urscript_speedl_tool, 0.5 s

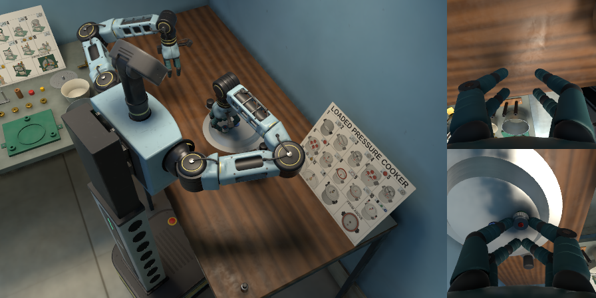R -2 1063 962, -4 98 17, -97 0 -25, 20, tips 18 -19 130, 19 17 131, -19 7 127, -19 -8 127. L -211 1060 1256, 0 100 0, 28 0 -96, 39, tips 18 28 131, 19 -28 131, -19 -27 131, -19 27 131. Base. Camera 1282, 0 78 62, 100 0 0

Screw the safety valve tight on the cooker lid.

speedl(in_tool([0.009, -0.023, -0.002, 0.24, 0.01, 1.36]), a=5) # right
rq_move(243) # right
set_thumb([0.000, 0.000, 0.000]) # right
set_index([0.000, -0.004, 0.001]) # right
set_middle([0.000, 0.000, 0.001]) # right
set_ring([0.000, 0.000, 0.000]) # right
speedl(in_tool([0.000, 0.000, 0.000, 0.00, 0.00, 0.00]), a=5) # left
rq_move(165) # left
set_thumb([0.000, 0.000, 0.000]) # left
set_index([0.000, 0.000, 0.000]) # left
set_middle([0.000, 0.000, 0.000]) # left
set_ring([0.000, 0.000, 0.000]) # left
set_base([0.000, 0.000, 0.000])
